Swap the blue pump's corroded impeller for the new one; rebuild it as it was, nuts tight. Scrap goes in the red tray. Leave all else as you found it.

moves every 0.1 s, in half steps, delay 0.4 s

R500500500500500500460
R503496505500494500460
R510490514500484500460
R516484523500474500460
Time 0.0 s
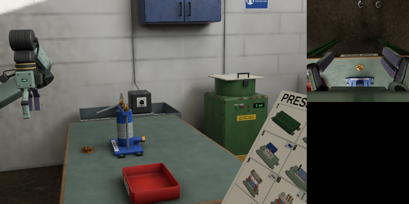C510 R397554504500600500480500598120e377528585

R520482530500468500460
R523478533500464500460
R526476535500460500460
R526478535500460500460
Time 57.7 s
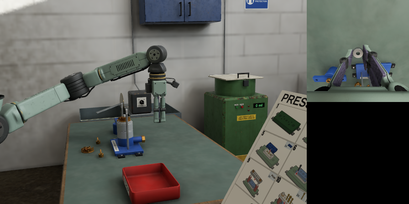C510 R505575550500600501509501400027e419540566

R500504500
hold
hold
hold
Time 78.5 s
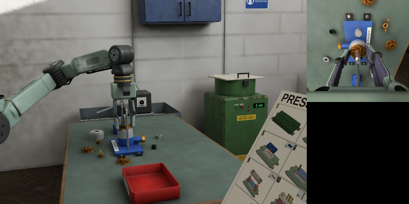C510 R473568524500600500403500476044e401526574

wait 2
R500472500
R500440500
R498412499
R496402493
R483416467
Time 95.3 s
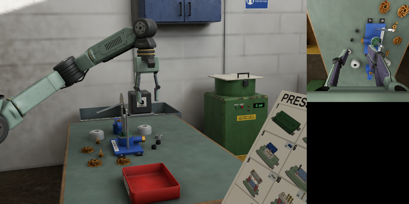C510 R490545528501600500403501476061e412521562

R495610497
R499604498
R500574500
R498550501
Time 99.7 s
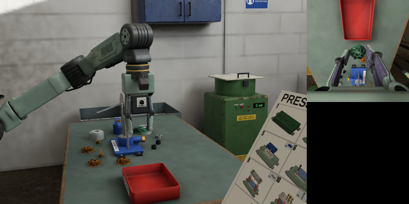C510 R492557457499600500403500476044e436522522

R507550478
R501534498
hold
hold
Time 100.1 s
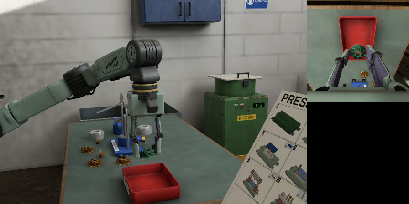C510 R496568440500600501403500476044e441528508

hold
hold
hold
R501518498
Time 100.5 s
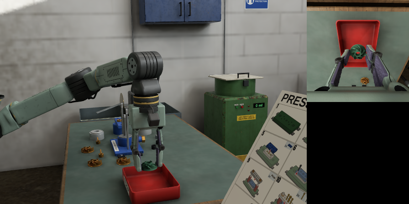C510 R496573440500600500403500476044e441530509

R503538495
R501552496
R500552500
R500540500
R500526500500500500514
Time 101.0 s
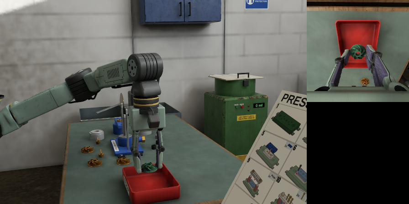C510 R496577439500600500403500476044e442532510

R499514498
hold
R500500500
hold
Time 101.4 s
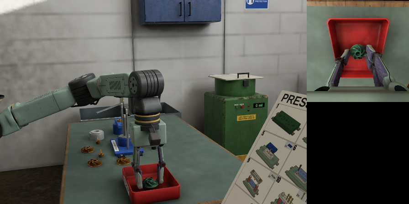C510 R496585439500600500403500476044e443535511

hold
hold
hold
R500470500
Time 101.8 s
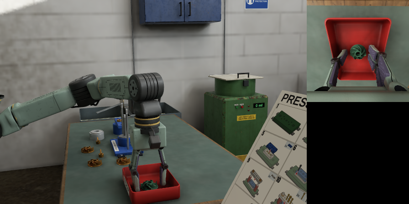C510 R496586439500600500403500476058e443536511

R499438502500500500504
R493412506
R486404518
R470416543
R453434566
R444448579e463460586
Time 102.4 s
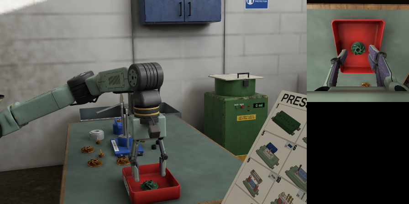C510 R496575440500600500403500476062e442531510

R441454582e464476590
R441456582e470494584
R441456582e465494581
R439456582
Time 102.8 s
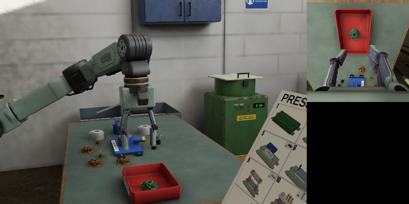C510 R487559452501600500403501476062e435522523

R437456585
R438468586
R438482586
R436492589
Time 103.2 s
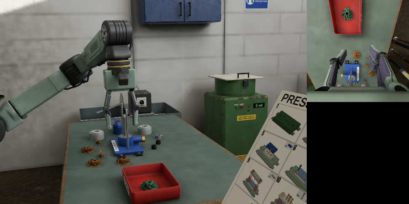C510 R474549469501600500403501476062e427519540

R434498589
R433500592e425512575
R434504589e421514570
R436516587e425528569
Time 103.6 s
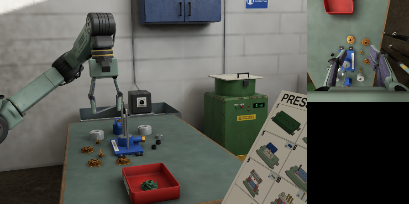C510 R461544488501600500403501476062e414518558

R441532582e432542565
R455562563e434542556
R470590543e441540544
R485604522e450522530
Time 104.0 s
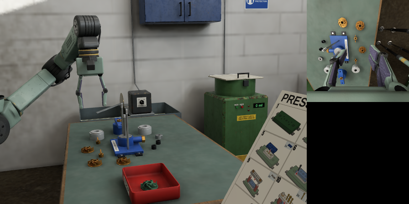C510 R447545507501600500403501476062e398522573

R494602508e468520521
R498586501e488526516
R500564500e499528511
R500536500e500516506
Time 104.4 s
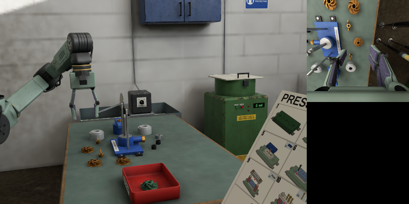C510 R440563517501600500403501476062e385530583

hold
hold
hold
R501524498
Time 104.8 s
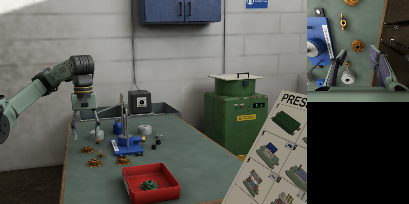C510 R439577517500600500403500476062e384535586

R501548498
R501552498
R502536499
R500518500
R500506500
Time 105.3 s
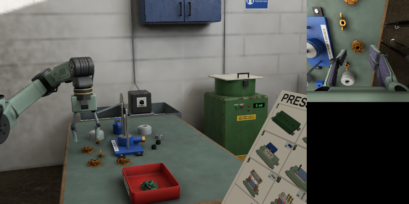C510 R439580517500600500403500476062e384537586

hold
R500500500498500501460
R500500500498500501460
R500500500500500500460
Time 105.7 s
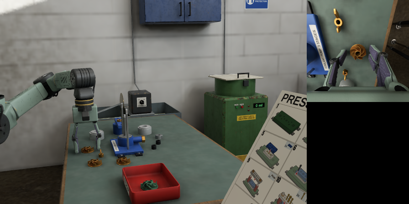C510 R440587517500600500403500476062e384539587

R500500500500500500460
R500500500500500500460
R500500500500500500490
R500500500500500500490
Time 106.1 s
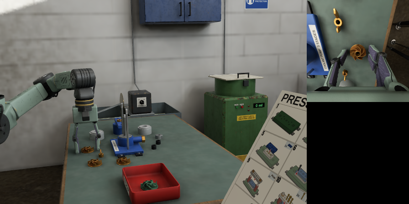C510 R440587517500600499403500476051e384540587

R500500500500500500490
hold
hold
hold
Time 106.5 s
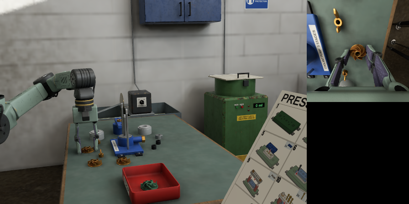C510 R440587517500600500403500476044e384540587

hold
R500472500
R500442500
R500414500
R500402500
R502394499
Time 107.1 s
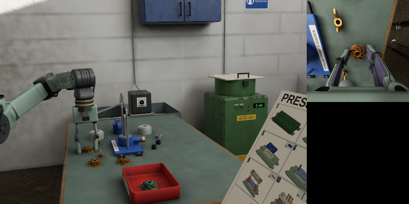C510 R440585517500600500403500476044e384539587

R506394500
R522398505
R544410509
R570436515
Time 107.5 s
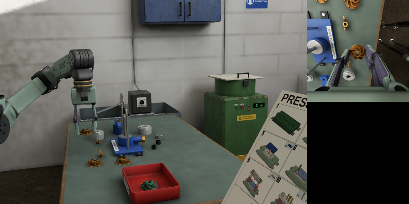C510 R440565517500600499403500476044e384530584

R592462519
R603484523
R601500523
R587520519
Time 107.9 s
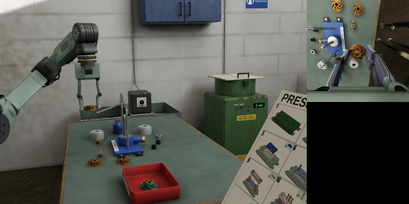C510 R448546519500600499403499476044e390522577

R566540514
R537552509
R514552505
R502534501
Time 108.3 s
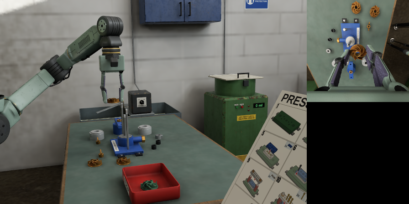C510 R469545523499600499403499476044e402522571

hold
hold
hold
R500502500
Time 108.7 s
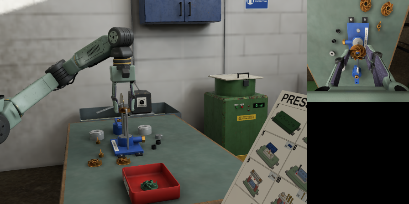C510 R474555524500600500403500476044e404526572

R500506500
R500508500
R500510500
R500510500
R500508500
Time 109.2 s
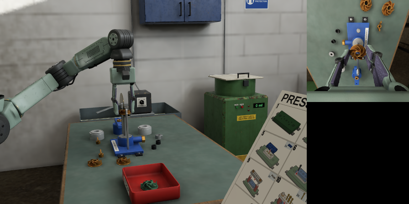C510 R474555524500600500403500476044e404527572

R498508501
R498510501
R500508500
hold
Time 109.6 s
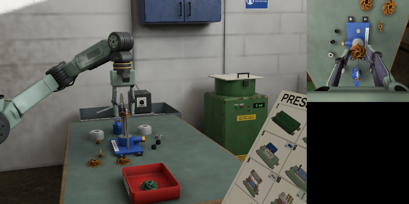C510 R474557524500600500403500476044e404528573

hold
hold
R500516500
R500536500
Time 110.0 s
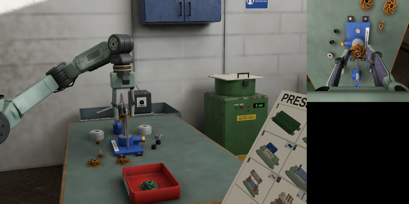C510 R473559524500600500403500476044e404528573

R500548500
R500548500
R500546500
R500540500
R500530500
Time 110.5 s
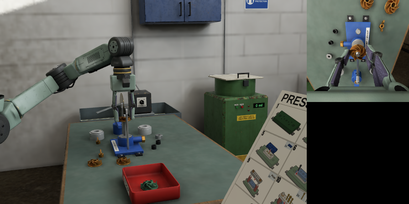C510 R473564524500600500403500476044e404531575

R500520500500500500515
R500512500
hold
hold
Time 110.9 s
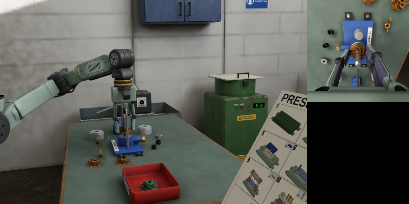C510 R473573524500600500403500476044e404535577

hold
hold
hold
hold
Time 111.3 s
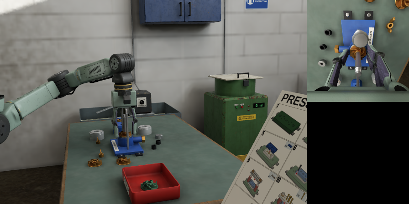C510 R473576524500600500403500476059e404536577

R500470500
R500438500
R500410500
R502400499500500500474
R513394503
R529404507
